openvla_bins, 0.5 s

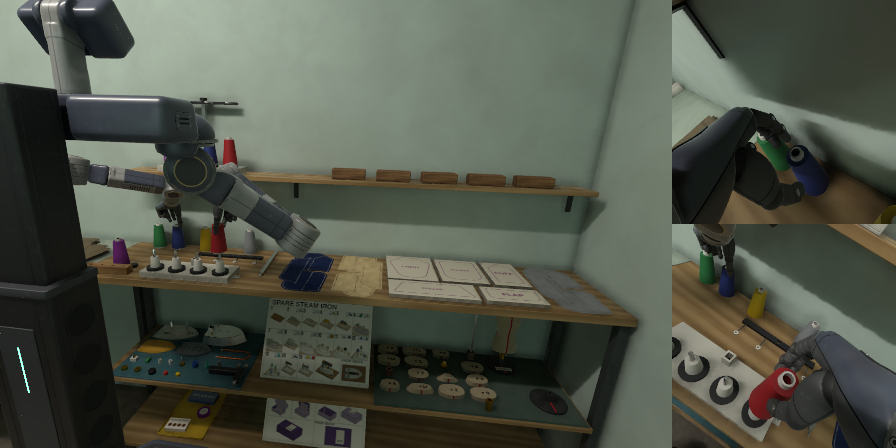R -399 14 1163, -29 92 26, -6 -29 96, 31, tips 15 22 124, 23 68 125, 6 69 125, -11 43 56, -22 42 51. L -672 -11 1443, -2 84 55, 75 37 -55, 53, tips 15 -13 124, 24 -80 125, 6 -81 125, -10 -41 66, -21 -39 60. Base. Camera 522, 3 -96 -27

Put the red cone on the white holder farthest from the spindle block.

128 128 128 128 128 128 42 128 128 128 128 128 128 128 127 127 128 128 128 128 128 128 122 126 134 128 121 123 138 128 128 128 128 128 128 128 128 128 128 128 128 128 128 128 128 128 128
